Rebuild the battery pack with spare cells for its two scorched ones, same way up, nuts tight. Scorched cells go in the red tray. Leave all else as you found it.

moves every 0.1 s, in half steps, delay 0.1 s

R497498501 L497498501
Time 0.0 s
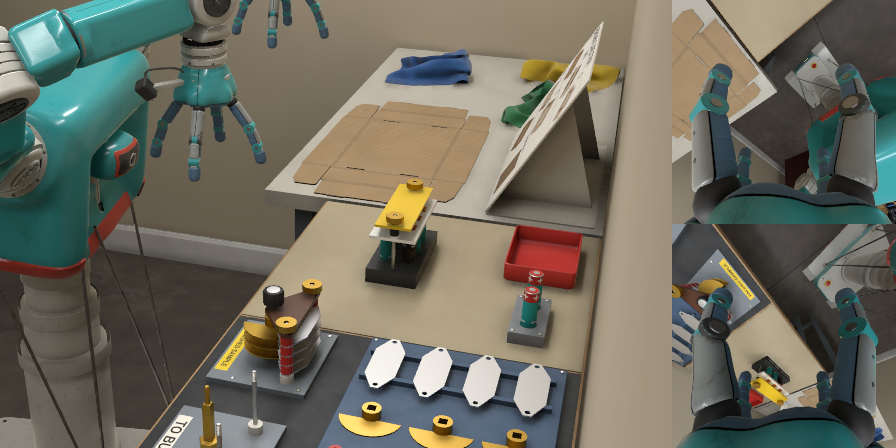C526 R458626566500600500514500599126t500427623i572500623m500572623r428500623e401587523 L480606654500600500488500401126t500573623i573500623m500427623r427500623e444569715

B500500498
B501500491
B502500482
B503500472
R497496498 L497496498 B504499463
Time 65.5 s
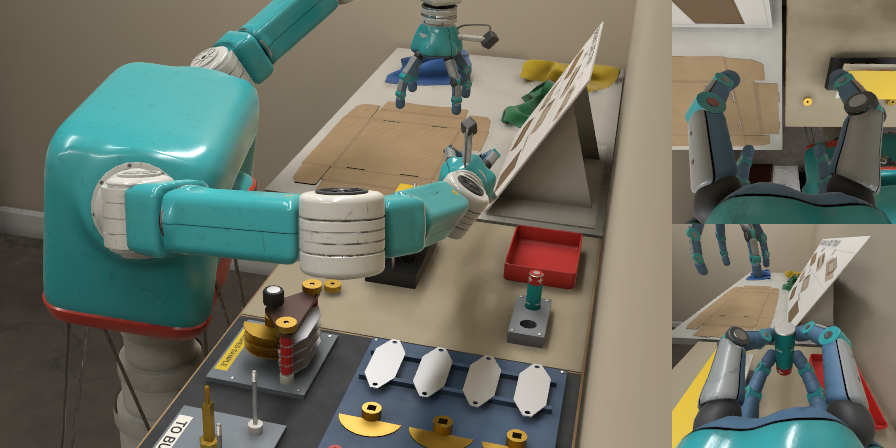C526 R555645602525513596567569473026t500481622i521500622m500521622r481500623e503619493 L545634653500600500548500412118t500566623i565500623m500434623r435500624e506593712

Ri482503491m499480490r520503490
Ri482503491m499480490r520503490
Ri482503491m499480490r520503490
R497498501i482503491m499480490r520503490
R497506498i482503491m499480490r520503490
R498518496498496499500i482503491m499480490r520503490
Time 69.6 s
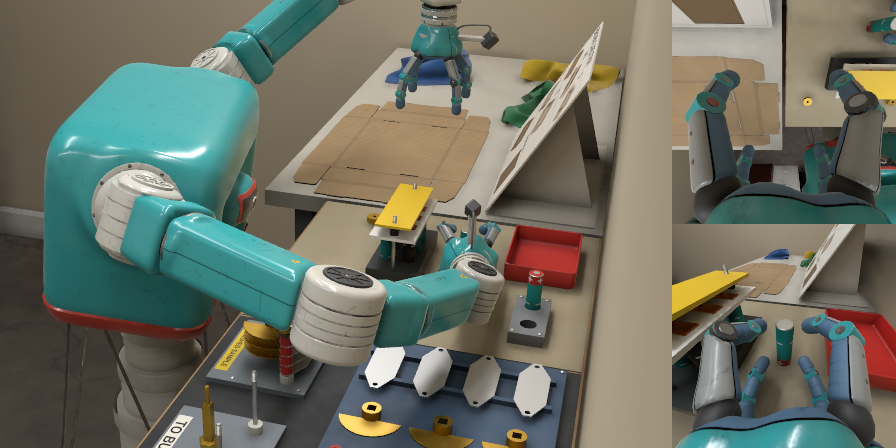C526 R554672592510516598570569482053t500467623i534500623m500534623r466500623e502644489 L545634653499600500548500412118t500566623i565500623m500434623r435500624e506593712

R496424475
R496408479497500501500
R491402479494500503500t500504500i497500500m500496500r504500500
R480414467483500506500t500510500i489500500m500490500r511500500
R467436458470502513500t500503499i495500499m500494498r506500498e457384487 L497498498
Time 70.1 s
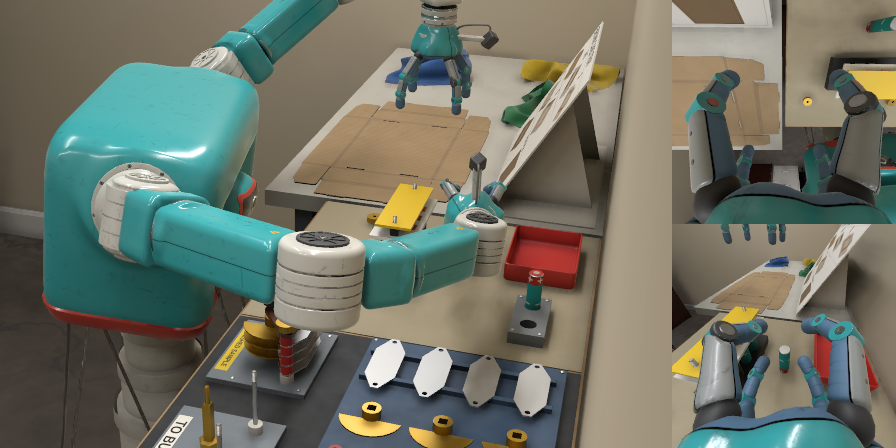C526 R552651584510520598569569479050t500469623i533500623m500532623r468500623e497630483 L545634653499600500548500412118t500566623i565500623m500434623r435500624e506593712

R458460453461504515500t500502500i499500500m500497500r502500500e448384491 L494502487
R456476452457504514500t500503500i496500500m500496500r504500500e450400499 L489508471
R457488450456506516500t500503501i497500501m500497501r503500501e451414504 L483518446
R458488453457506514500t500504500m500496500r504500500e451422509 L475526423
R455488453457506514500t500501500i499500500 L469532406
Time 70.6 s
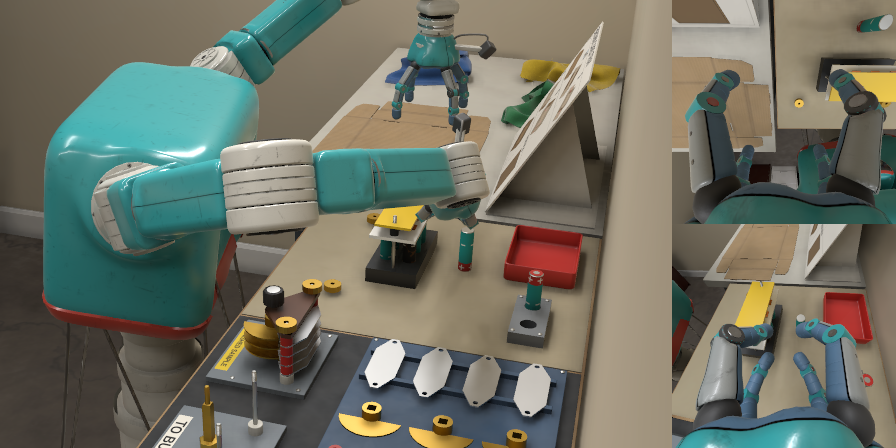C526 R542644571509555583558565451036t500475623i526500623m500525623r475500623e484602481 L542637644499600500548501412118t500566623i565500623m500434623r435500624e508592708

R455488453455508513500t500507498i491500497m500490497r510500497 L466534399
R455488453455510513500t500501500i498500500m500499500r501500500 L467536398
R457488454455510513500t500504499i494500498m500494498r506500498 L467536400
R457488454456510512500t500497501i502500501m500504501r496500501 L470534404
R456488456456510512500t500498501i502500501e476478505 L472530412e513500422
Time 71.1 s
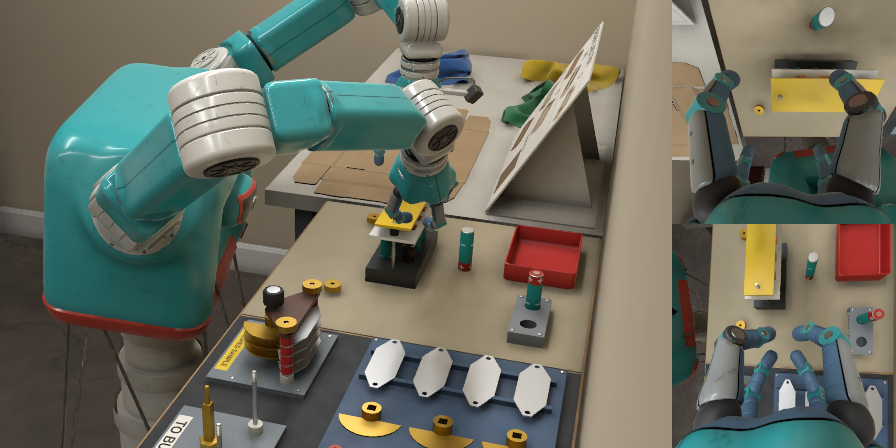C526 R530643558506584554546546424026t500479622i521500622m500519622r481500622e472587484 L534647617500600501548501412118t500566623i565500623m500434623r435500624e516592689

R456488456456510509500e483486502 L477520436
R457490454456510509500r498500501e486488504 L486512460
R456490456456512509500e489486507 L494504483
R457492459457512507500e494490506
R466492467465508505500e498494503
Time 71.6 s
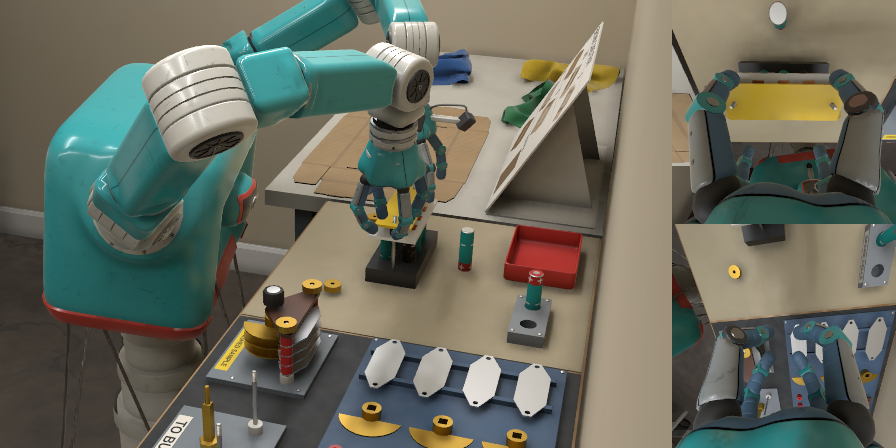C526 R519641544502599515534514407032t500477623i523500623m500523623r477500623e467582485 L530652605500600500548501412118t500566623i565500623m500434623r435500624e518593675

R476494477477506503500e500496504
R488496489487504502500e500496504
hold
R497498501 L497498501
R497498501
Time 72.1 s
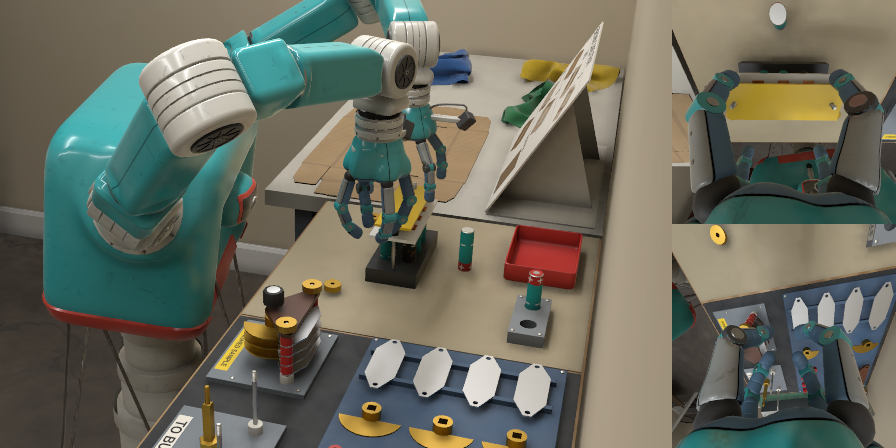C526 R514641540500600500530500405032t500477623i523500623m500523623r477500623e466581486 L530652605500600500548500412118t500566623i565500623m500434623r435500624e518593675

hold
L500506500
L500520500
L499536502
L497546501
L497548501
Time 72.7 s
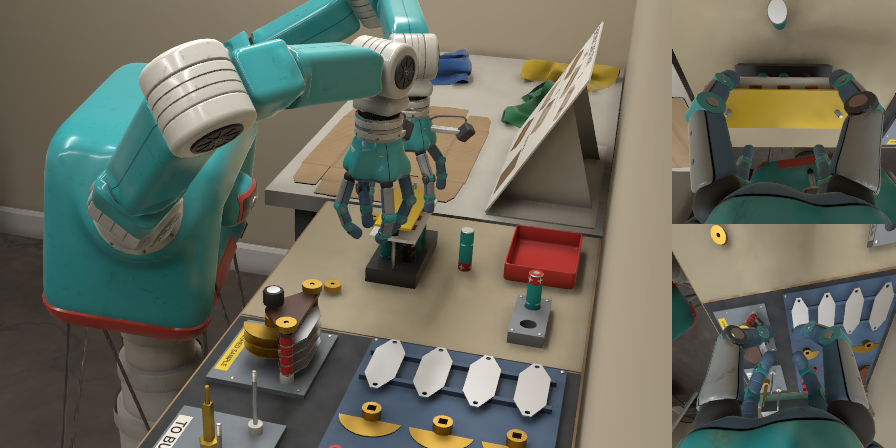C526 R514641540500600500530500405032t500477623i523500623m500523623r477500623e466581486 L531658605500600500548500412118t500566623i565500623m500434623r435500624e519595675

L498542499500502500500t500495500i497500500m500504500r503500500
L500532500t500494500i496500500m500505500r504500500
L498522499i496500500m500505500
L497512501t500497500i496500500m500505500r504500500
Li496500500m500505500r504500500
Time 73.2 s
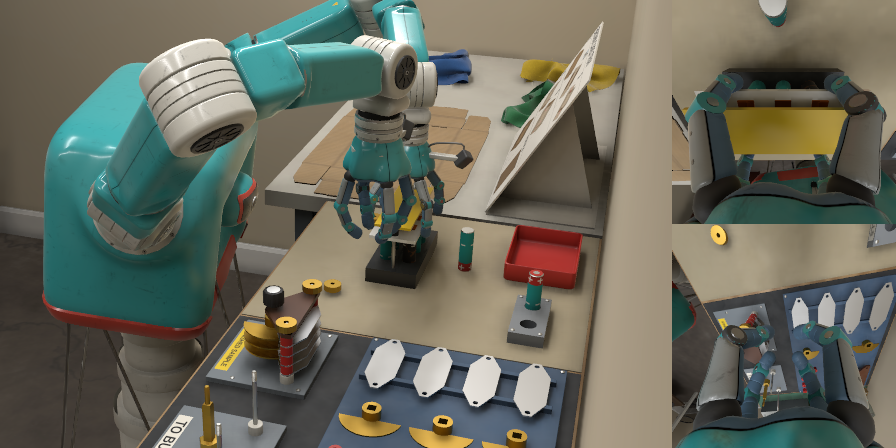C526 R514641540500600500530500405032t500477623i523500623m500523623r477500623e466581486 L531667605500600500547500412108t500561623i561500624m500439623r439500624e522599674

Lt500502500i496500500m500505500
Lt500503500i501500500m500501500r504500500
Lr504500500
Lr504500500
Lr504500500
Lt500494501i495500501m500505501
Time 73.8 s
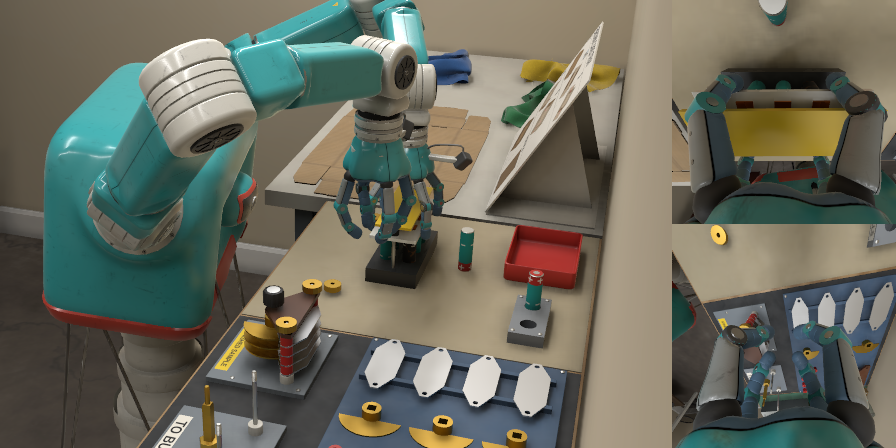C526 R514641540500600500530500405032t500477623i523500623m500523623r477500623e466581486 L530668605500600500547500412105t500561623i560500624m500443623r444500623e522600675

Lt500490501i489500501m500511501r509500501
Lt500487501i483500501m500517501r515500501
L500494500i485500501m500516500r516500500
L500486500
L498474499
L498464499r514500500
L499456502
L499454502
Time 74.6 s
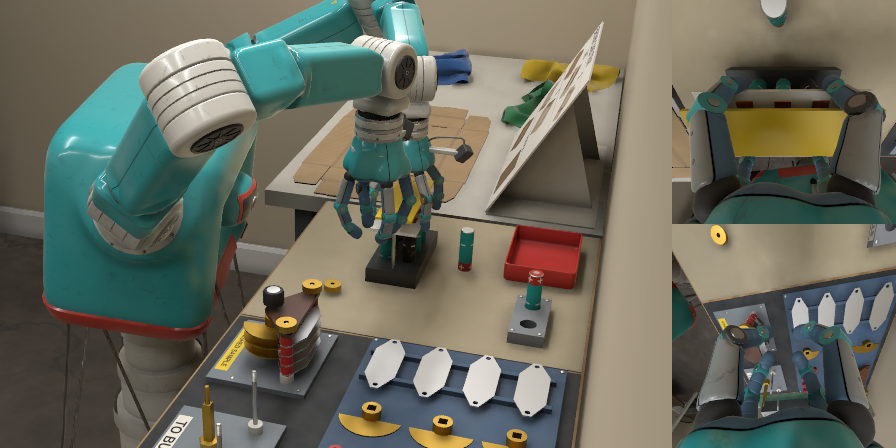C526 R514641540500600500530500405032t500477623i523500623m500523623r477500623e466581486 L531664605500600500547501412101t500559623i558500624m500445624r445500624e521598675

L498452499
L498446499
R499498502t500501500i499500500r501500500 L498438503
R502500513m500499500 L499440518
R506504526 L502448533
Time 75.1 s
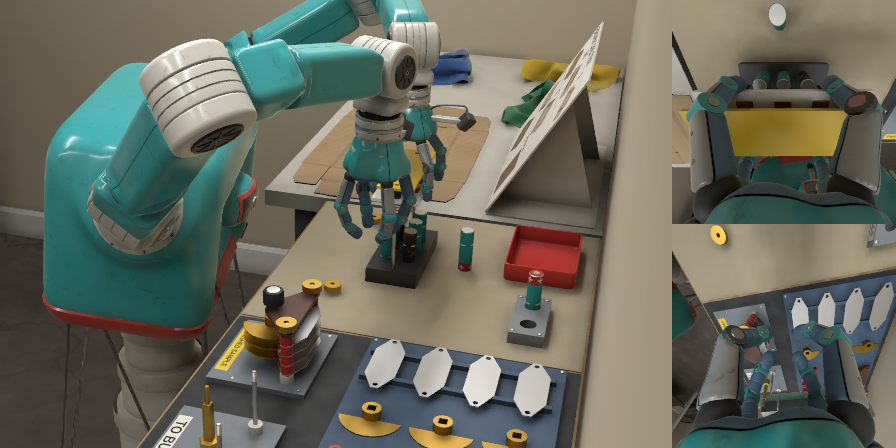C526 R514641540500600500530500405032t500477623i523500623m500523623r477500623e466581486 L531651605500600500547500412101t500559623i558500624m500445624r445500624e518593676

R513508549 L505464559e484484551
R522512570 L508480578e482490571
R526516587 L507486587
R528520595e560484581 L506488589
R529520598e556488588 L507488587
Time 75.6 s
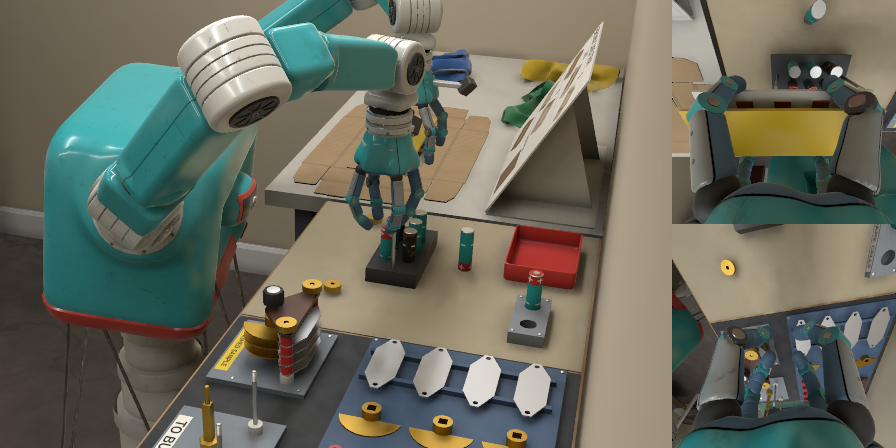C526 R519644555500600500531500405031t500478623i522500623m500522623r478500623e476577498 L532643621500600500547500412101t500559623i558500624m500445624r445500624e514590691

R529520598e553496588 L507490587
R527520597 L507490587
R528518595 L507488587
R527518589 L506488586
R523516580 L506488586i486499501m499514500r514499500
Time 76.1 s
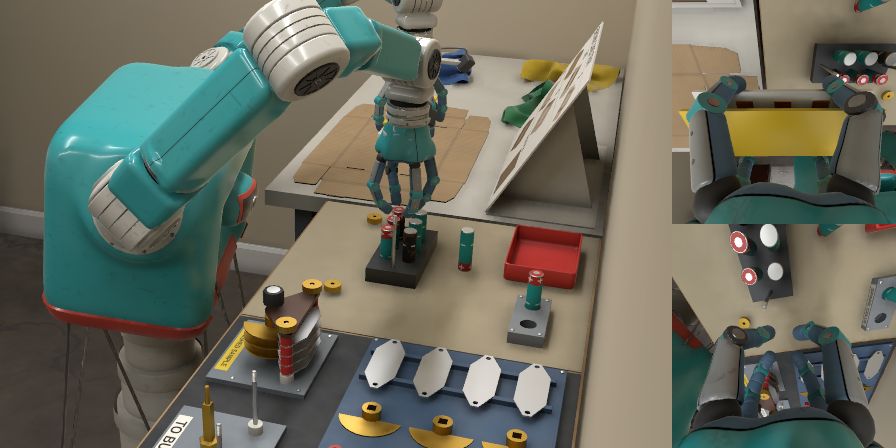C526 R527650581499600500530500405031t500478623i522500623m500522623r478500623e491577522 L534641645500600500547500412101t500559623i558500624m500445624r445500624e507593711

R515510557e518510557 L508488586i486499501m499514500r514499500
R508504535 L508488586501500498500i486499501m499514500r514499500
R503500515 L506488582i486499501m499514500r514499500
L504488576i486499501m498514500r514499500e461510540
L505490559i486499501m498514500r514499500
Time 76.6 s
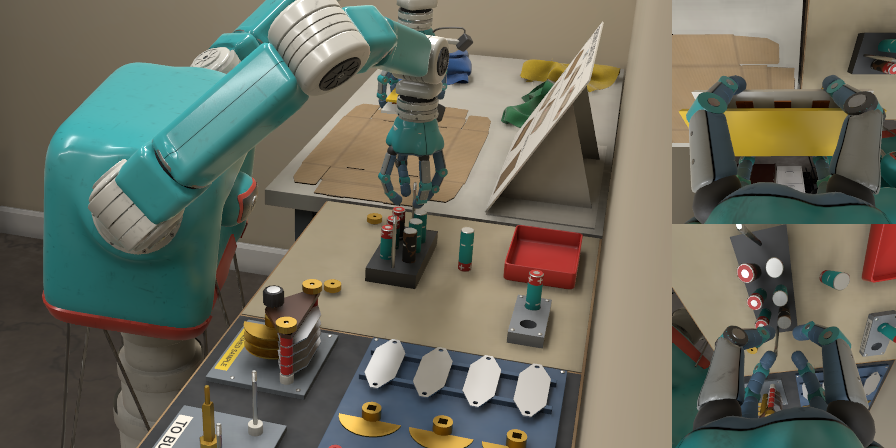C526 R531653595499600500530500405031t500478623i522500623m500522623r478500623e496580535 L537639668500600500547500412101t500559623i558500624m500445624r445500624e496598726

L502492536i486499501m498514500r514499500
L500494516i486499501m498514500r514499500
Li486499501m498514500r514499500
Li486499501m498514500r514499500
Li486499501m498514500r514499500
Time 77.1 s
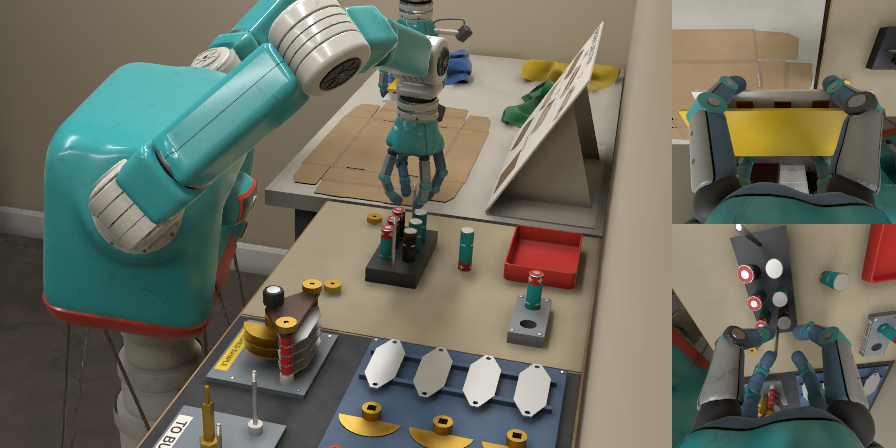C526 R531653595500600500530500405031t500478623i522500623m500522623r478500623e496580535 L537638677500600500547500412101t500559623i558500624m500445624r445500624e492599731

R498498499 Li486499501m498514500r514499500
R498506499 Li486499501m498514500r514499500
R498518499 Li486499501m498514500r514499500
R497534501 Li486499501m498514500r514499500
R497548501 Li486499501m498514500r514499500
R497550501 Li486499501m498514500r514499500
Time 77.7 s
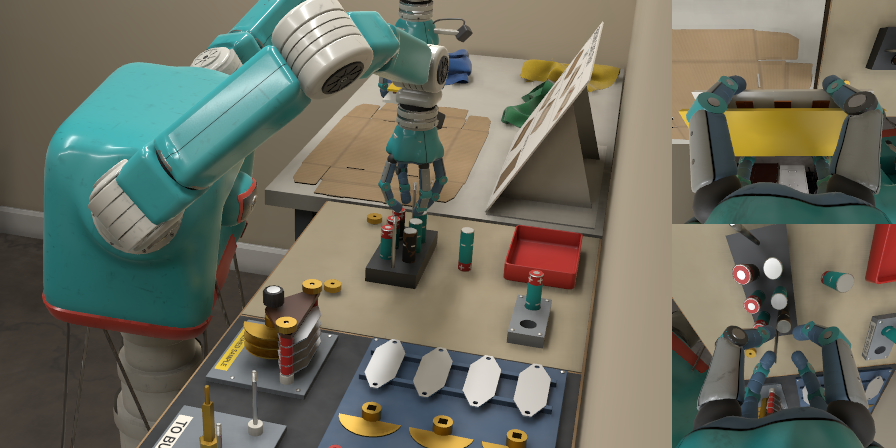C526 R531658595500600500530500405031t500478623i522500623m500522623r478500623e497581535 L537638677500600500547500412101t500559623i558500624m500445624r445500624e492599731

R498544499t500504500i496500500m500497500r504500500 Li486499501m498514500r515499500
R498532499t500505500m500496500r505500500 Li486499501m498515500r515499500
R498522499t500505500i495500500r505500500 Li486498501m498515500r515499500
R497510501t500505500i495500500m500496500r505500500 Li486498501m498515500r514498500
Rt500505500i495500500m500496500r505500500 Li486498501m498515500r514498500
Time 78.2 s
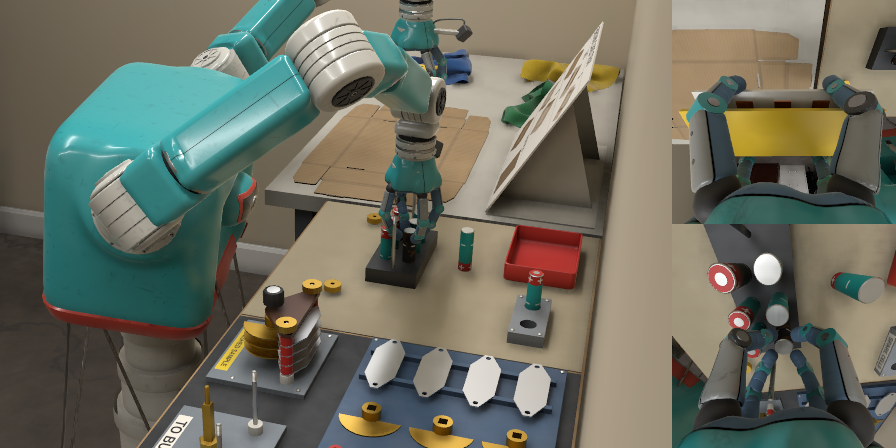C526 R531669595500600500530500405023t500482623i519500623m500519623r481500623e501585536 L537638677500600500547500412101t500559623i558500624m500445624r445500624e492599731

Rt500505500i495500500m500496500r505500500 Li486498501m498515500r515498500
Rt500500499i500500499m500496501r506500500 Li486498501m498515500r515498500
R498498499t500504498i495500497m500496498r505500497 Li486498501m498515500r515498500
Rt500509495i487500493m500488494r512500493 Li486498501m498515500r515498500
Rt500512494i484500492m500487492r514500491 Li486498501m498515500r515498500
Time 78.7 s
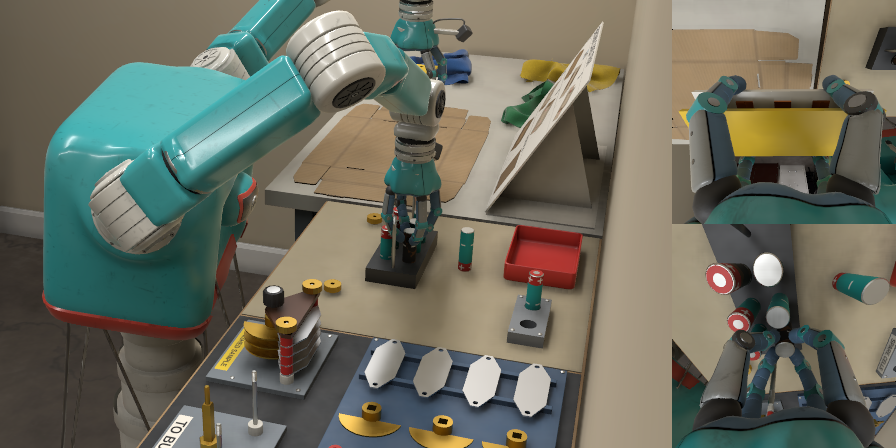C526 R531669595500600500530500405017t500485623i516500623m500516623r486500624e501585536 L537638677500600500547500412101t500559623i558500624m500445624r445500624e492599731

Rt500510495i485500493r513500493 Li486498501m497515500r514498500
R498494499 Li486498501m497515500r515498500
R498484499 Li486498501m497515500r515498500
R499470502 Li486498501m497515500r515498500
R499450502e484480500 L497496501i486498501m497515500r515498500
R498432499 Li486498501m497515500r515498500
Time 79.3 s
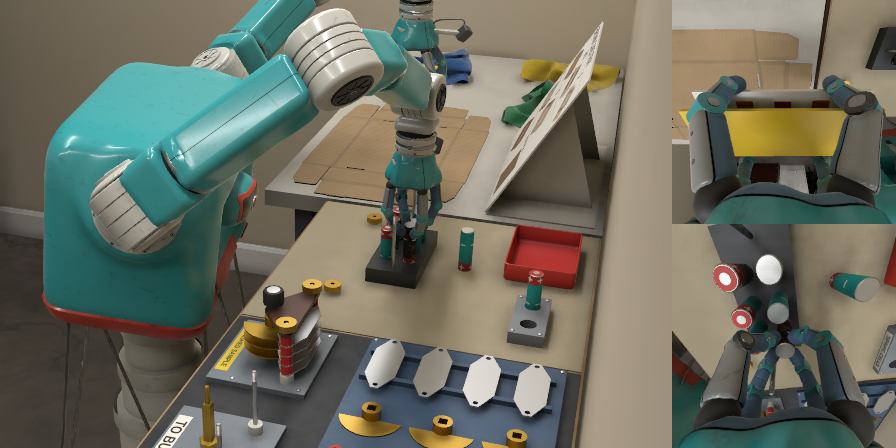C526 R531665595499600500531500405016t500486623i515500623m500515622r486500623e500585536 L537638677500600500547500412101t500559623i558500624m500445624r445500624e492599731

R498412499t500511494i484500492m500486492r515500492 Li486498501m497515500r515498500
R504402500501500498500t500512494i482500491m501484492r517500491 Li486498501m497515500r514498500
R532418500513500494500t500514492i481500489m501482490r518500489 Li486498501m497515500r514498500
R563446499527498490500 Li487498501m497515500r515498500
R586486494537496484500t500513493m501482490e522530455 Li487498501m497515500r515498500
